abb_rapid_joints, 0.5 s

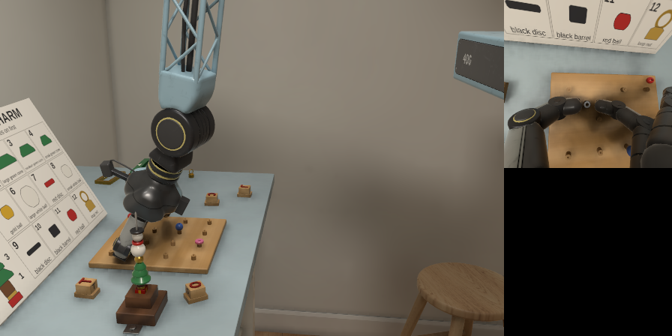R joints -1 63 -5 109 19 -20 75, 754 -88 821, 45 -19 -87, -12 -98 16, 20, tips 0 -23 157, 30 125 157, 0 21 160, -30 125 157. Torso joints 679. Base. Camera 482 778 1261, 4 -95 -31, -100 -4 0
MoveAbsJ [-1.0,62.6,-5.2,109.4,19.1,-20.0,75.1], vmax, fine, tool0;
g_MoveTo 20.4;
Set_thumb [0.0,-22.7,156.9];
Set_index [30.3,124.8,156.9];
Set_middle [0.0,21.0,160.3];
Set_ring [-30.3,124.8,156.7];
Set_torso [678.9];
Set_base [0.0,0.0,0.0];

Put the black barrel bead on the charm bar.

MoveAbsJ [-0.9,62.7,-5.3,109.2,19.1,-19.9,75.0], vmax, fine, tool0;
g_MoveTo 10.7;
Set_thumb [0.0,-18.4,158.5];
Set_index [30.3,124.3,156.9];
Set_middle [0.0,16.0,160.3];
Set_ring [-30.3,124.8,156.6];
